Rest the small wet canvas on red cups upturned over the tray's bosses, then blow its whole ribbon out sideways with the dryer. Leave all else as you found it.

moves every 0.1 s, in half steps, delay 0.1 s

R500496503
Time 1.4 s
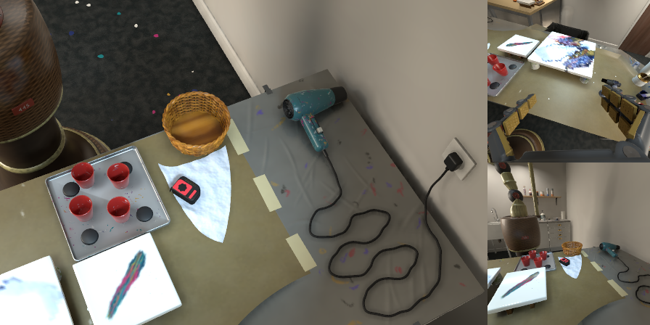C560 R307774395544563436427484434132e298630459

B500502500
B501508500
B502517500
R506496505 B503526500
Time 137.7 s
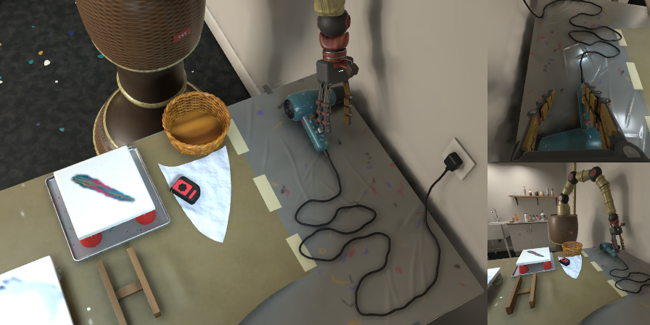C560 R581824474513580442411483457063e525676534

R479434508504500499500
R462422515507502503500
R451422520509502506500
R454436518509502506500
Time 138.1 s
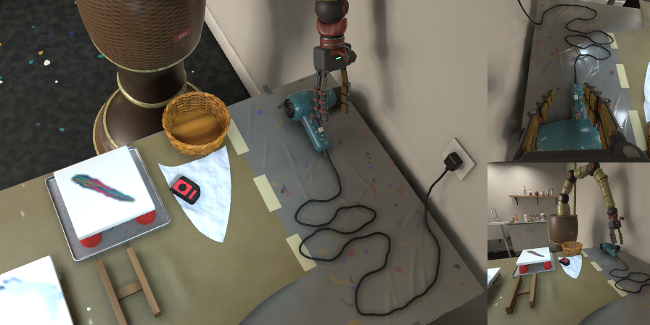C560 R575811476512583445411485457063e519665535

R465454513507502503500
R480476507
hold
hold
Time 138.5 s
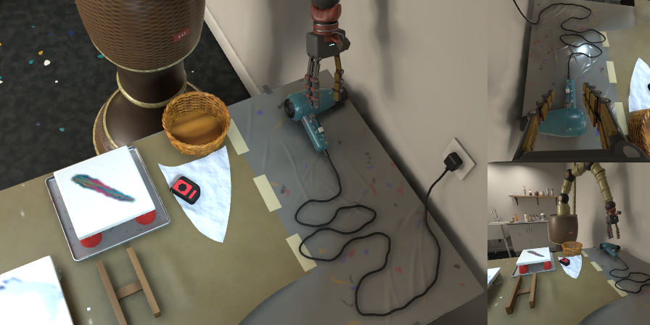C560 R570803478511585448411485457063e513653536

hold
hold
hold
hold
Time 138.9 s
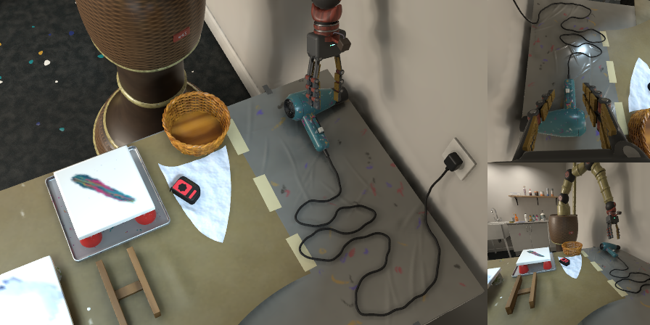C560 R570803478511585448411485457063e514653536

hold
hold
hold
hold
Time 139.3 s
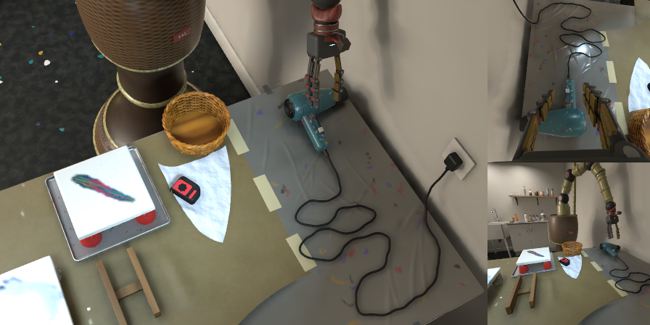C560 R570803478510585448411485457063e514653536

hold
hold
hold
hold
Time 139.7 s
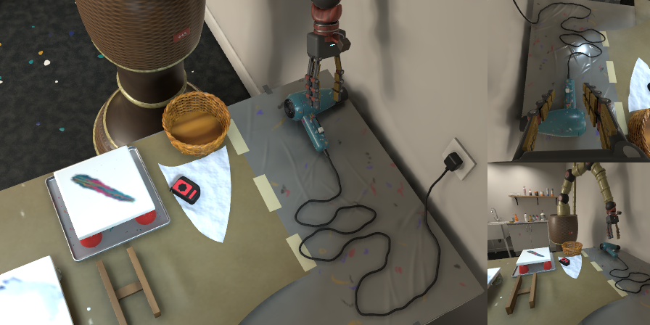C560 R570803478510585448411485457063e514653536

done
